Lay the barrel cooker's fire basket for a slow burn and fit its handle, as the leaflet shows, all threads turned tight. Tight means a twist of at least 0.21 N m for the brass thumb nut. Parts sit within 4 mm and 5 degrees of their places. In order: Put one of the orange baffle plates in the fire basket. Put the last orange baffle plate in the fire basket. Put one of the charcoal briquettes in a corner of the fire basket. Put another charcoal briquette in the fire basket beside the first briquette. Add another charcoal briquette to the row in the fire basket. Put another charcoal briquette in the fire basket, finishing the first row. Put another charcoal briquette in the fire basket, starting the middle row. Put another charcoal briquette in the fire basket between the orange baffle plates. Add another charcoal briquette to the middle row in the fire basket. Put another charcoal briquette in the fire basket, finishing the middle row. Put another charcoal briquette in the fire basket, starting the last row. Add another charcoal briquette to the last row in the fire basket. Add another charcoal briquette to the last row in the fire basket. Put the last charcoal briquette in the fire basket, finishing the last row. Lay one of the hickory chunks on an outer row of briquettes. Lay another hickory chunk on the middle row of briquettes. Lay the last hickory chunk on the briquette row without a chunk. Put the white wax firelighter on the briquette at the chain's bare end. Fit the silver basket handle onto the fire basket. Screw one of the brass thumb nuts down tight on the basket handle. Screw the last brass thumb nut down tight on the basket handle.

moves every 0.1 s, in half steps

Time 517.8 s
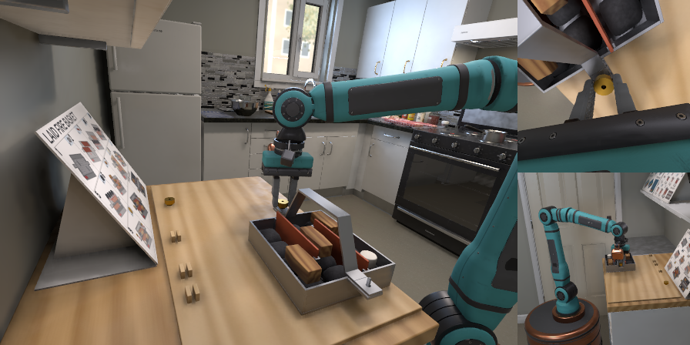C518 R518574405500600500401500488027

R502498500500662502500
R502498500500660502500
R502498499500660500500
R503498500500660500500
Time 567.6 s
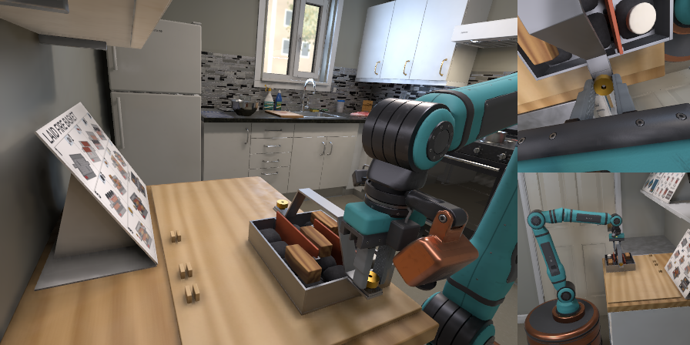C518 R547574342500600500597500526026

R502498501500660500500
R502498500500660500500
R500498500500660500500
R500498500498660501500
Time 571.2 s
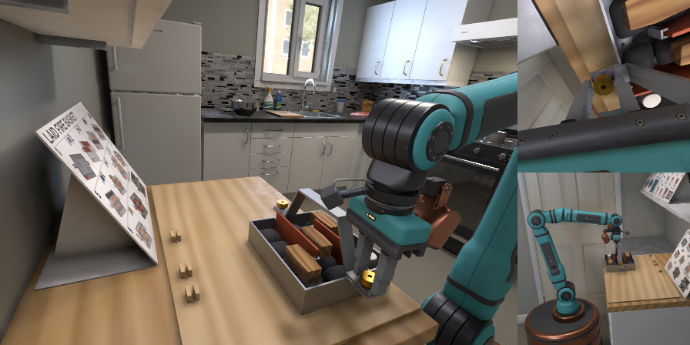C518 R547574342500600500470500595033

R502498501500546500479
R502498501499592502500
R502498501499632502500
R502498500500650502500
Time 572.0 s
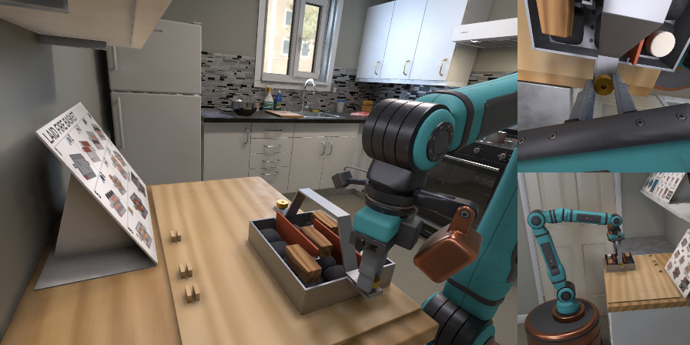C518 R547574342500600500575500566027

R502498501499640502500
R502498501499624502500
R502498501499608502500
R502498500500596502500
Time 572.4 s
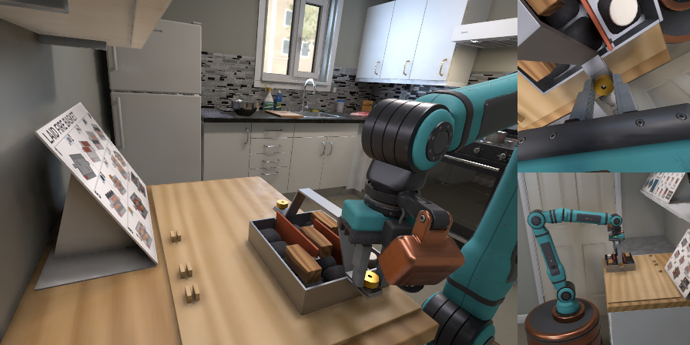C518 R547574342500600500600500503027

R502498500500570502500
hold
hold
hold
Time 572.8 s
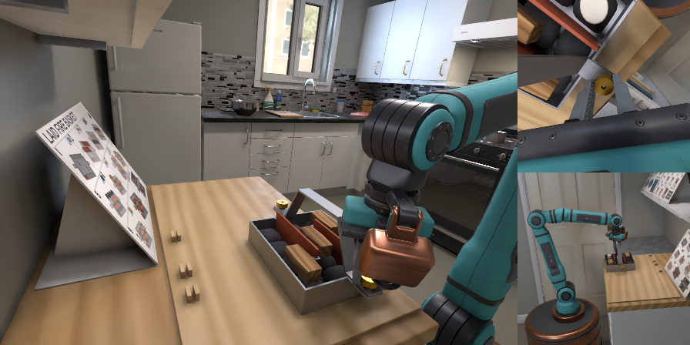C518 R547574342500600500597500474027

hold
hold
R501498502500540500500
R501498502500572500500
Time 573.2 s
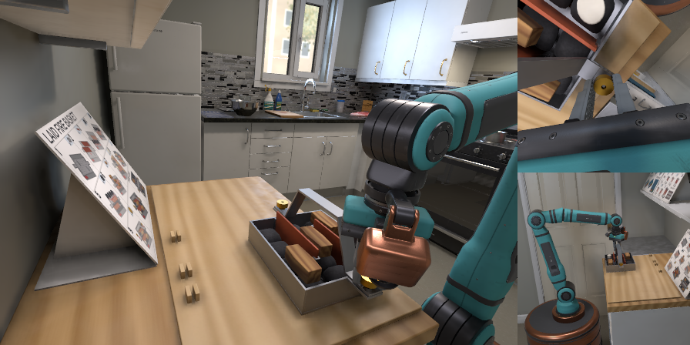C518 R547574342500600500596500471027

R501498502500574500500
hold
hold
R500498500499510503500
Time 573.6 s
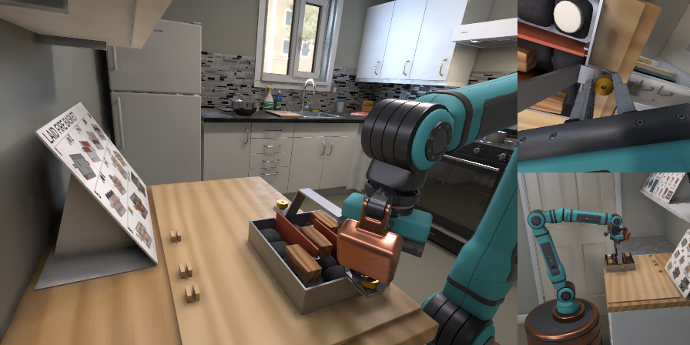C518 R547574342501600500582500443026

hold
hold
hold
R501498502500538500500
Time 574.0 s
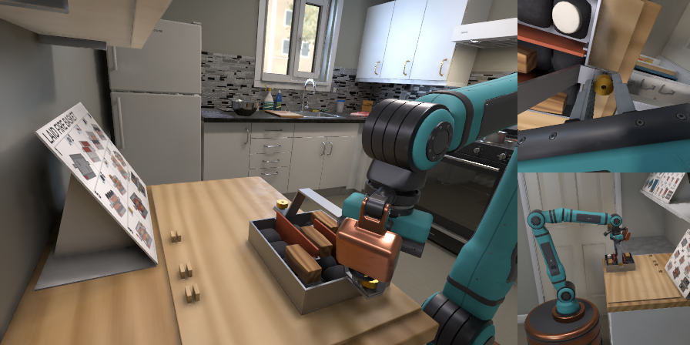C518 R547574342500600500581500441026

R501498502500570500500
R501498502500572500500
R501498501500550500500
hold
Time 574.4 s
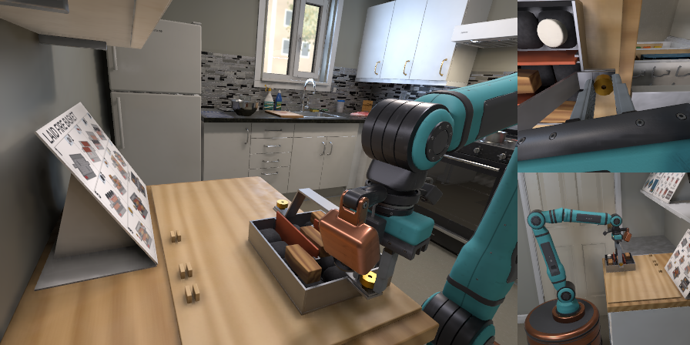C518 R547574342500600500560500420025

hold
hold
hold
R502498501500526500500
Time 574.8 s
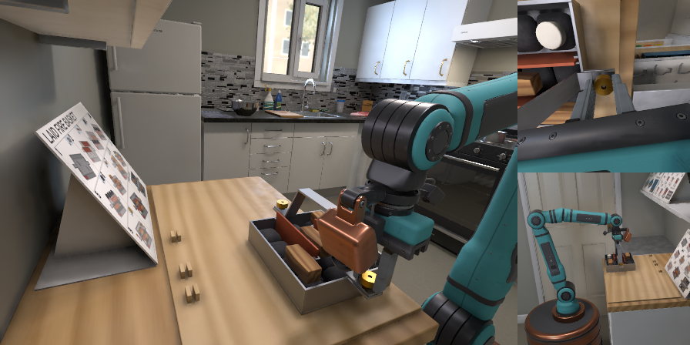C518 R547574342500600500557500418025

R502498501500544500500
R502498501500544500500
hold
hold
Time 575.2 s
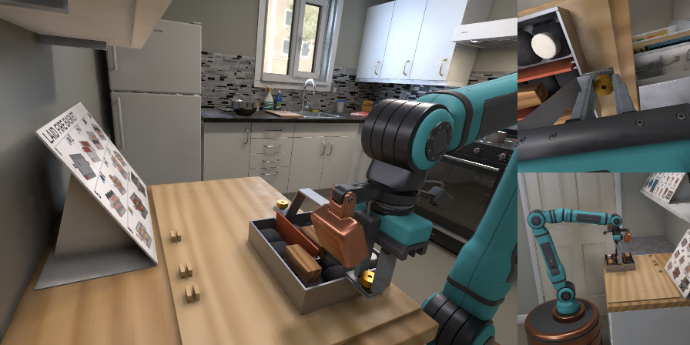C518 R547574342500600500541500409025

hold
hold
hold
R502498501500506500513
hold
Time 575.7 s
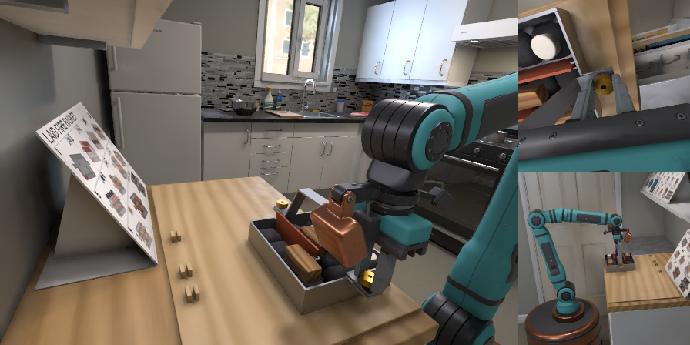C518 R547574342500600500541500409025

hold
hold
hold
hold
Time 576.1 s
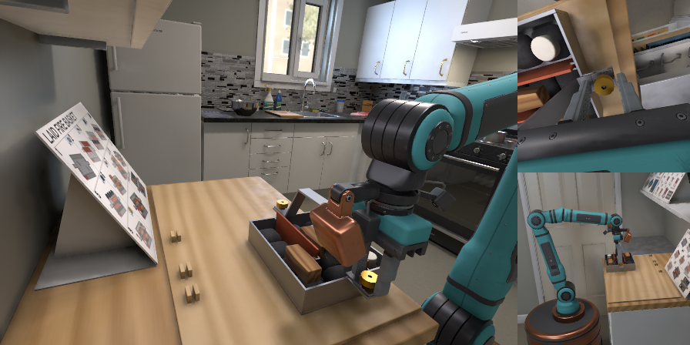C518 R547574342500600500538500408038

R502472501
R501444503
R509404510
R518376520500500500532
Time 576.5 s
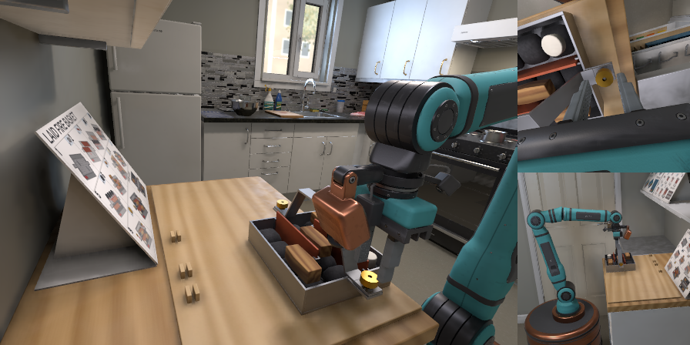C518 R547568342500600500538500408038

R529358534
R538354544
R538370544
R534394538
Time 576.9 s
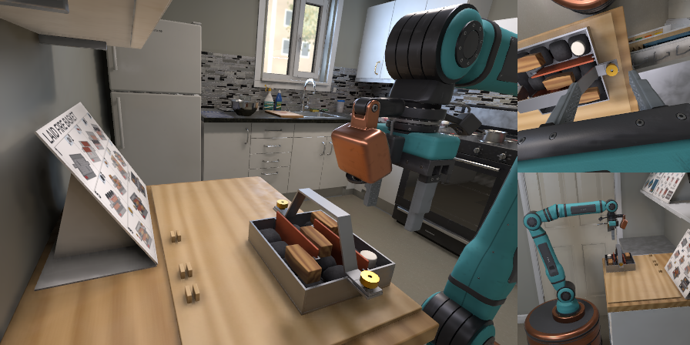C518 R552545348500600499538500408070

R522430524
R514462514
hold
hold
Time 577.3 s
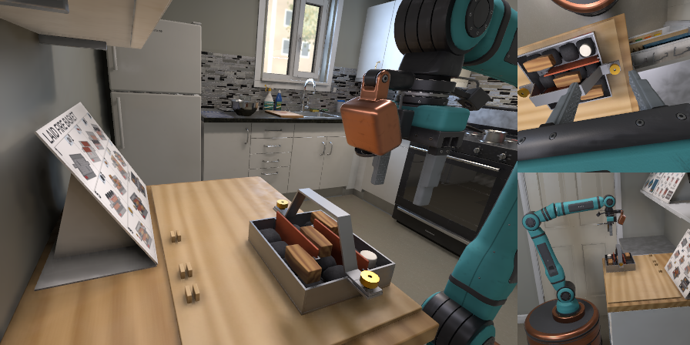C518 R554539350500600500538500408070

hold
hold
hold
hold
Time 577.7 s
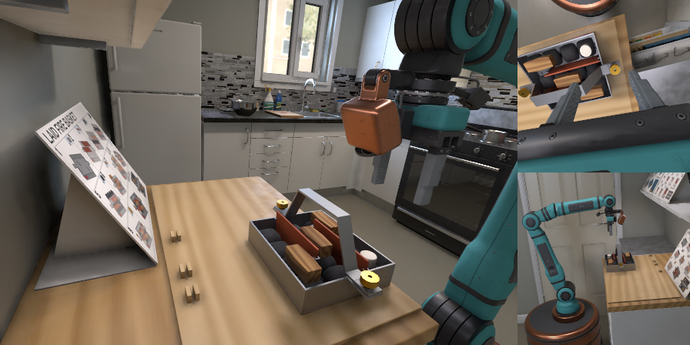C518 R554539350500600500538500408070

hold
hold
hold
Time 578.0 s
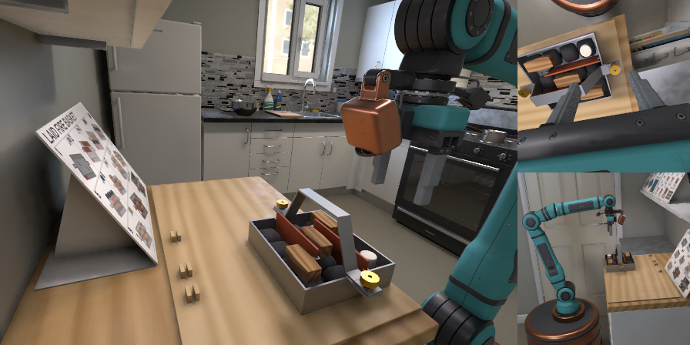C518 R554539350500600500538500408070

hold
hold
hold
R502498501
done
